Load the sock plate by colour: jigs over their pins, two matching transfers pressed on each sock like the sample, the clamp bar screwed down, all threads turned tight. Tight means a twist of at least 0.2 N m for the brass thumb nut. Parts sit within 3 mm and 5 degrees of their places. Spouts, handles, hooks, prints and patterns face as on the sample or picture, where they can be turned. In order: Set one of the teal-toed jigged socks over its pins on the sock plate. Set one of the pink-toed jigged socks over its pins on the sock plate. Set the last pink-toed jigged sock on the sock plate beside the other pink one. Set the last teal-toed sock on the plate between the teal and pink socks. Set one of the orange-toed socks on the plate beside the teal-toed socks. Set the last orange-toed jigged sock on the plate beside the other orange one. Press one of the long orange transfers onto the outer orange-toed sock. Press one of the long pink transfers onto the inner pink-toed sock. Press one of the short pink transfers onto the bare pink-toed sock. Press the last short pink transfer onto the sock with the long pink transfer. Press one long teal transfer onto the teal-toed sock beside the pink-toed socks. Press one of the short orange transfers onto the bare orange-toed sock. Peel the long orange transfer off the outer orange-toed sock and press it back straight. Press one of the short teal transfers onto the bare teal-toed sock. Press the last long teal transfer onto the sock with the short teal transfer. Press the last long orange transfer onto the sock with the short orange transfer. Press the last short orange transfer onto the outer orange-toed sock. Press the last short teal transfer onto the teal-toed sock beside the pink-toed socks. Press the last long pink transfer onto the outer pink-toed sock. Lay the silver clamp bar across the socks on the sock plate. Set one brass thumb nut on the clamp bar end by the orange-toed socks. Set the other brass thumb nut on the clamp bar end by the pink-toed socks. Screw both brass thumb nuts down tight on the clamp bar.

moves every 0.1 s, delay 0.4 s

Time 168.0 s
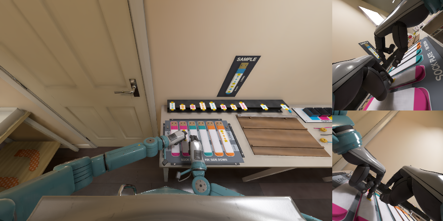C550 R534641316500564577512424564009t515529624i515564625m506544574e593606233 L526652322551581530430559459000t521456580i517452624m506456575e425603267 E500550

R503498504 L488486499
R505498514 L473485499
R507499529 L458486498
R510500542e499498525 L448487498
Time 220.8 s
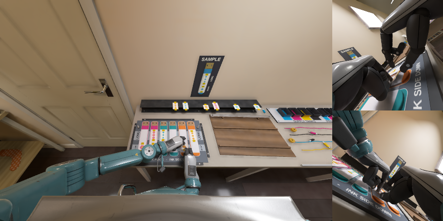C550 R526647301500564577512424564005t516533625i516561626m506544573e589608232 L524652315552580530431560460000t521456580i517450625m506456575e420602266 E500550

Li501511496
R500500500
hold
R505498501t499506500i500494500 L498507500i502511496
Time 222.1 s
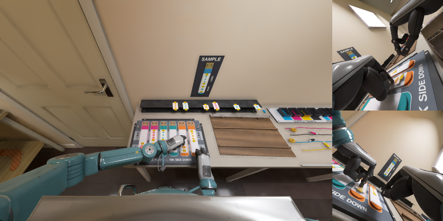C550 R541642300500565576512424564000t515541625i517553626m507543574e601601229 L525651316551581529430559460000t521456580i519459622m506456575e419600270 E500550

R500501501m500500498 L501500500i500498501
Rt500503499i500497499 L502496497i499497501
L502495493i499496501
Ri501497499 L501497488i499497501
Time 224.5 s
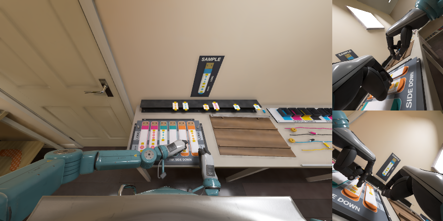C550 R543641300500564577512424564000t515541624i517553625m507544568e604599229 L526647310547584525426554460000t521456580i517452625m506456575e418593279 E500550

L503492521496504508500
Rt500502499 L501496511498502504500
hold
L500500501500500501500
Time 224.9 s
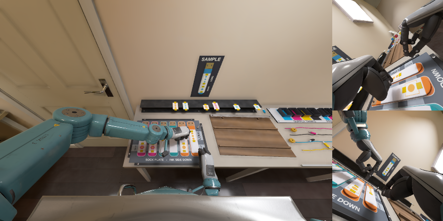C550 R543641300500564577512424564000t515541624i517553625m507544568e604599229 L528642323533594513412535466000t521456580i517452625m506456575e430568300 E500550

Rt500498501i499502501m500500506
Rt500498500i499501501
Rt500501499i500498499m500500503
Rt501504498i501495498m500500497
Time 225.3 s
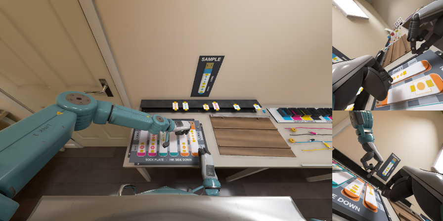C550 R543641300500564576512424564000t515541624i517553625m507544568e604599229 L528641326529595510411531467000t521456580i517452625m506456575e433563303 E500550

Rm500500497 Lt500500507i499491502
Rm500500497 Lt498507527i497473504
Rm500500497 Lt496530542i498460503
Rm500500497 Lt495553535i498454498
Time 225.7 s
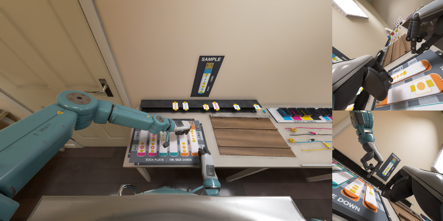C550 R543641300500564576512424564000t515540623i517552625m507543572e604599229 L528641326529595510411531467000t521456580i517452625m506456575e434563303 E500550

Rm500500497 Li500468496
Rm500501498 Lt498530502i501482496
Lt499512498i501492498
hold
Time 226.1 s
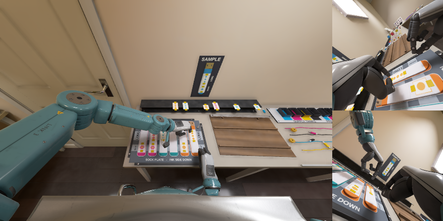C550 R543641300500564576512424564000t515541623i517552625m507543568e604599229 L528641326529595510411531467031t517481622i515413628m506456575e434563303 E500550

hold
Rt500501500i500499500
Rm500500501
hold
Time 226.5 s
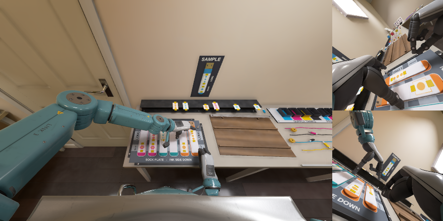C550 R543641300500564576512424564000t515541623i517552625m507544566e604599229 L528641326529595510411531467070t515510624i515396624m506456575e434563303 E500550

Rt500502500i500498499
Rt500504499i500496498
Rt500502500i500498499
hold
hold
hold
Rt500503499i500497499
Rm500499501
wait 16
R500501503e500501505 L502500500500501501500t500494502i500503501
R499502507e499501507 L504501501500502502500t500488501i500508501
R499503512 L507504501499504503500t500485500i500513501
R498504515 L508505501499505505500t500488498
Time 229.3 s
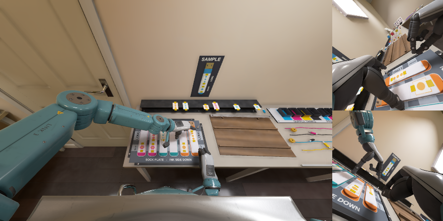C550 R543641300500564576512424564000t515541624i517553625m507543568e604599229 L528641326529595510411531467071t515512623i515396624m506456575e434563303 E500550

R497505517 L509506501499506506500t500491494
R497505518 L510505503499506506500t500490488i499506490
R498505518 L510505503498506506500t501490485i500510484
R498504517 L510505502499506506500t501490487i501511483
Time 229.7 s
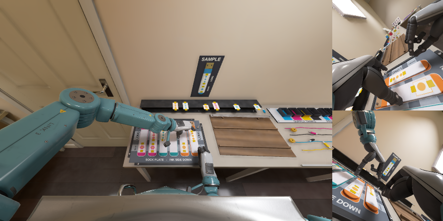C550 R543642303500564577512424564000t515541624i517553625m507543568e604600231 L529642326527596509409528470056t515501625i515405627m506456575e437561304 E500550

R498506512t501502499i501498499 L510505502499506506500t501494493i502509490
R498507508 L510505502499506506500i501503496
R499508504 L510505503499506506500t500495499i500503499
R500509501t500502500i500497500 L510505502499506506500t500499499i500502499e524501492
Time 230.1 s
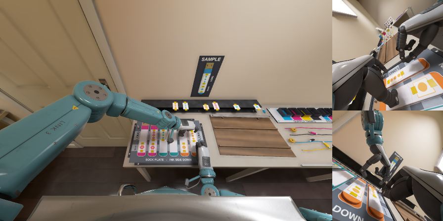C550 R542644311500564577512424564000t515541624i517553625m507543568e600602235 L534644327518598505404519479033t516486611i515419614m506456575e452555304 E500550

R500507500 L510505502499506506500t500493499i501508498m500500498
R500505500i500497499 L509505501499505505500t500498500i500503500m500501500
Ri500497499 L507505501499504504500t500495499i501506499m500501499
Rt500503499i500497499 L505505501500503503500t500503500i500498501m500500501
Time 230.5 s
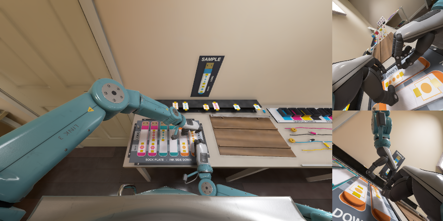C550 R541647314500564577512424564000t515541623i517553625m507543568e599603237 L537647328511599502402511486026t517481606i517425608m506456575e461553303 E500550

L503505500t500502501
Rt501503499 L500505501t500502501e499509498
L500505500e497509499
L500505500e498508498
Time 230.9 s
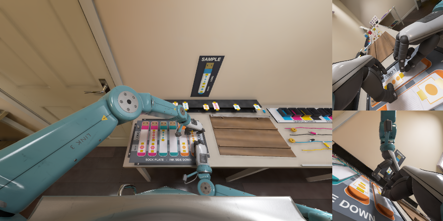C550 R541649314500564577512424564000t515541624i517552625m507543568e598603237 L540649329503600500400503494018t516476606i517430607m506457574e469556299 E500550

L500505500e500507498
L500505500e500507498
L500505500e500507498
L500505500e499507498
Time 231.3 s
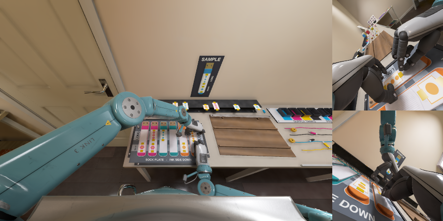C550 R541649314500564577512424564000t515541624i516553625m507543568e598603237 L541651329502600500400502495021t516478606i517428607m506456574e471559297 E500550

hold
hold
hold
R500501500 L499501500
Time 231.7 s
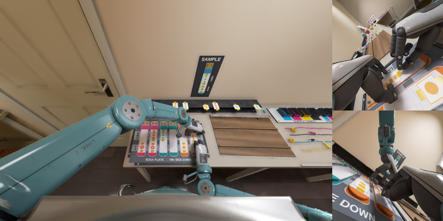C550 R541649314500564576512424564000t515541624i516553625m507543568e598603237 L541653329502600500400502495021t516478606i517428607m506456574e470563296 E500550

R500502500
R500503500 L500501500
R500504500 L500501500e498505499
R500504500 L500502499e497506499
R499504500 L500502500e498505499
